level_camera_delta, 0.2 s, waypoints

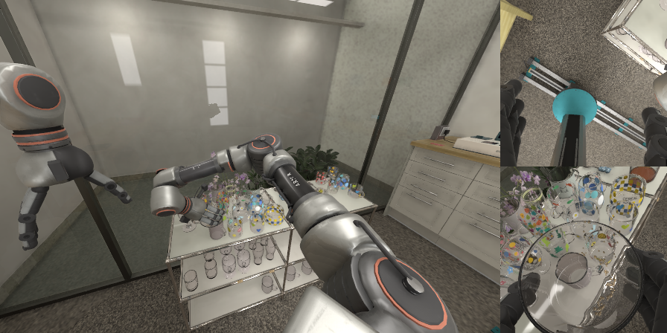R -167 464 555, 36 68 63, 82 9 -57, 95, tips 0 -58 145, 23 53 146, 0 54 146, -23 53 147. L -350 238 277, 0 100 0, 66 0 75, 126, tips 0 76 145, 23 -74 147, 0 -74 147, -23 -74 147. Base. Camera 1356, 0 42 91, 100 0 0

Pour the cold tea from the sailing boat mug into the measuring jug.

R455524488500497491485t500537497i500479499m500478499r500479499 L500500500500500500500 B500500500
